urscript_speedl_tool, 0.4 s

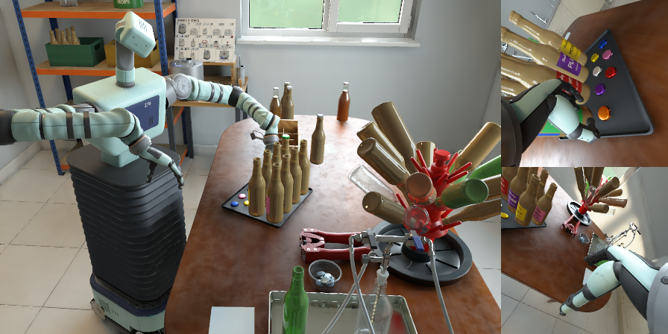R -247 622 1019, 1 100 0, 97 -1 -24, 81, tips 13 -10 103, 18 89 104, 3 90 105. L 81 845 1459, 14 99 -1, 7 0 100, 23, tips 13 -15 90, 13 -64 91, 5 -36 62. Base. Camera 899, 0 49 87, 100 0 0

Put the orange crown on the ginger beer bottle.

speedl(in_tool([0.000, 0.000, 0.000, 0.00, 0.00, 0.00]), a=5) # right
rq_move(0) # right
set_thumb([0.000, 0.000, 0.000]) # right
set_index([0.000, 0.000, 0.000]) # right
set_middle([0.000, 0.000, 0.000]) # right
speedl(in_tool([0.001, 0.002, 0.005, 0.00, 0.01, 0.03]), a=5) # left
rq_move(181) # left
set_thumb([0.000, 0.000, 0.000]) # left
set_index([0.000, 0.000, 0.000]) # left
set_middle([0.000, 0.000, 0.000]) # left
set_base([0.000, 0.000, 0.000])
